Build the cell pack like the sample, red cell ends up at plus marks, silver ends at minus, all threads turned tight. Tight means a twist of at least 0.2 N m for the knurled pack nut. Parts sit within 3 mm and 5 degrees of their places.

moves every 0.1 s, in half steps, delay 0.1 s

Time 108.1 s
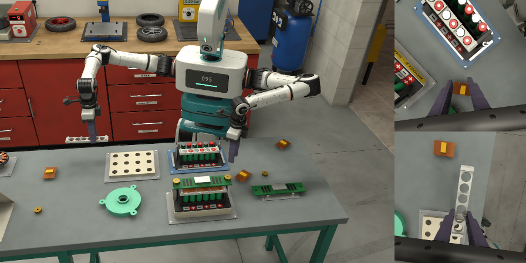C536 R397744571499600500489500599029e392677646 L550751552499600501543500590038e618670575

R607492508 L553538478498534499500
R609492510e513476482 L528544489498532499500
R607492508501498498500 L510528495498520499500
R607492508 L501508498
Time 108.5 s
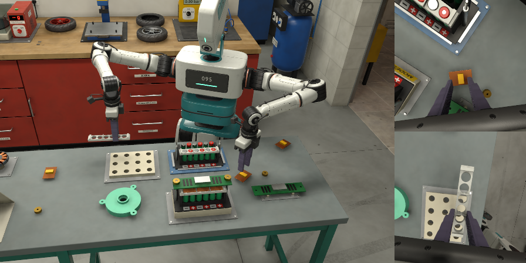C536 R421742573499600500488500599029e394673644 L560759547500600500564500577038e627677578

R609492510
R607492508
R607492508e532468459 L500500500
R607492508e540464457
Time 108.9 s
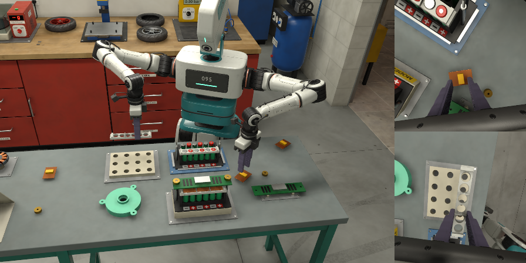C536 R445740575499600500488500599029e399668636 L560759547500600500565500576038e627678578

R607490508500498500500
R607490508
R606492510499498497500
R606492510e560472455
